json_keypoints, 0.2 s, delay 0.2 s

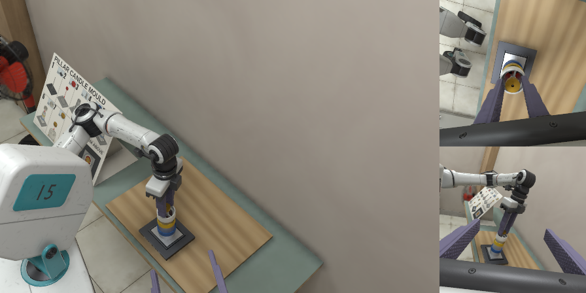R 345 -122 329, 24 97 -10, 95 -21 24, 128. L 417 150 170, 0 0 -100, 79 61 0, 35. Camera 126 -575 1291, 36 57 -74, 88 -47 6
{"right": {"points": [316.1, -237.5, 340.8, 274.4, -106.0, 311.3, 414.8, -137.0, 346.7]}, "left": {"points": [417.0, 150.1, 290.2, 438.4, 166.7, 170.2, 394.9, 133.1, 170.3]}}

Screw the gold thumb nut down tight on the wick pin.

{"left": {"points": [417.5, 150.6, 291.1, 419.6, 177.8, 171.1, 415.3, 123.0, 171.2]}}
